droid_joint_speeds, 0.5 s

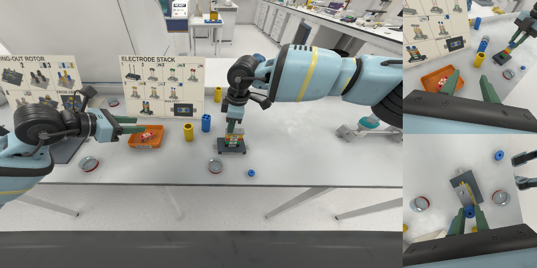R joints 125 25 -105 89 -79 81 164, 533 -112 131, 1 0 -100, -98 20 -1, 22. L joints 48 53 -16 128 -110 65 0, 497 218 180, 57 -59 -57, -72 -70 0, 48. Torso joints 440. Base. Head 0 49. Camera 173 0 500, 66 0 -75, 0 -100 0

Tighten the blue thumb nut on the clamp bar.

[0.00, 0.00, 0.00, 0.00, 0.00, 0.00, 0.00, 0.69, 0.00, 0.00, 0.00, 0.00, 0.00, 0.00, 0.00, 0.57, 0.000, 0.000, 0.000, 0.000, 0.00, 0.00]
